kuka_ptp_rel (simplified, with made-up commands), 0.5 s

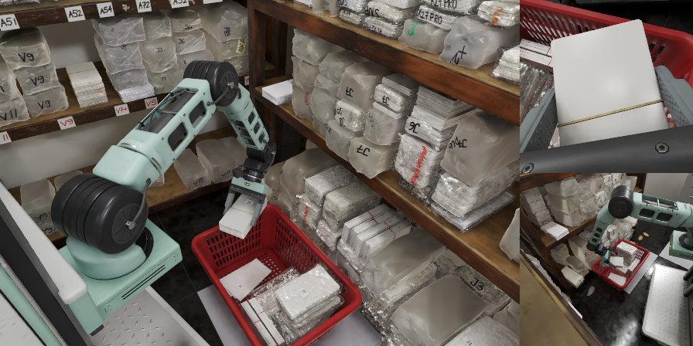R joints -16 70 -8 85 5 68 -8, 615 -60 306, -66 -17 -73, -26 97 0, 87. Torso joints 245. Camera 81 -621 1108, 58 52 -63, 66 -75 0

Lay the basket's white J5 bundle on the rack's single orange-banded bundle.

PTP_REL {A1 -6.09, A2 -4.40, A3 -0.08, A4 -0.57, A5 -10.36, A6 2.89, A7 -7.48}
GRIP(81.0)
